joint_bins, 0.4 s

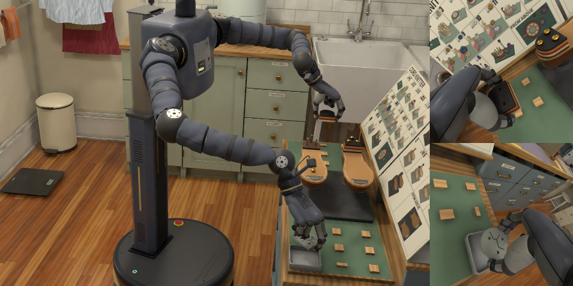R joints 61 54 -69 67 48 -53 50, 661 -474 84, 0 0 -100, 89 -46 0, 54, tips 15 11 124, 24 81 126, 7 80 125, -10 43 56, -22 42 51. L joints 79 36 -84 110 44 -91 89, 559 129 191, 0 0 -100, -96 -29 0, 52, tips 15 -14 124, 23 -81 125, 6 -81 125, -10 -42 57, -22 -42 51. Torso joints 709. Base. Camera 877 -1618 923, -36 82 -44, 91 41 3

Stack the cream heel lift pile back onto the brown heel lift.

128 128 128 129 127 128 129 106 128 128 128 128 128 128 128 128 128 128 128 128 128 128 128 138 80 129 107 134 104 146 100 128 128 128 128 128 128 128 128 128 128 128 128 128 128 128 128 128 128 128
